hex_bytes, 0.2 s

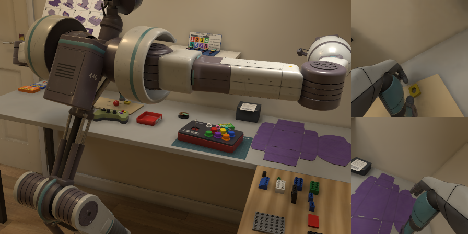R 628 447 1472, 0 100 0, 61 0 79, 119, tips 21 -14 152, 30 130 154, 6 130 155. L -261 696 2035, 0 100 0, -18 0 -98, 25, tips 24 -27 133, 25 -90 136, 8 -54 93. Base. Camera 729, 2 36 93, 100 -5 0

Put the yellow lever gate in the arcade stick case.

80080080080080080000080080080080080080080080080084E7FE8A3800800800C9C800800800800800800800800800800800800
